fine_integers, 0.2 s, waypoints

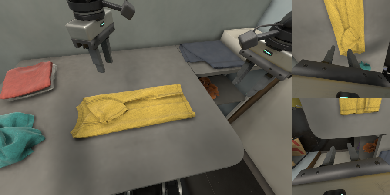R 359 -277 933, 0 0 -100, 94 33 0, 39. L 422 122 964, 0 0 -100, -96 27 0, 39. Base. Head 0 50. Camera 117 0 1174, 64 0 -77, 0 -100 0
35867,-27697,93264,18213,25590,76,3912,42214,12191,96351,-18978,24982,22,3893,0,0,0,-5,8787

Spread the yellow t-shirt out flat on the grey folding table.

35858,-27593,93216,17667,25885,154,3912,42710,11595,96349,-19605,24449,-18,3893,1,3,-6,-8,8780
